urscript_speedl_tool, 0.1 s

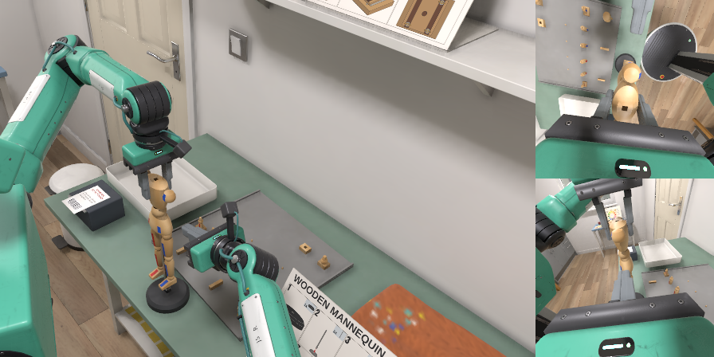R -128 703 755, -65 27 71, 74 0 67, 0. L -205 664 842, 0 100 1, -75 1 -67, 42. Base. Camera 1795, 3 60 80, 100 -5 0

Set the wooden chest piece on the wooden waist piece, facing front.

speedl(in_tool([0.000, 0.000, 0.000, 0.00, 0.00, 0.00]), a=5) # right
rq_move(255) # right
speedl(in_tool([0.002, 0.002, 0.018, 0.00, 0.00, 0.00]), a=5) # left
rq_move(181) # left
set_base([0.000, 0.000, 0.00])
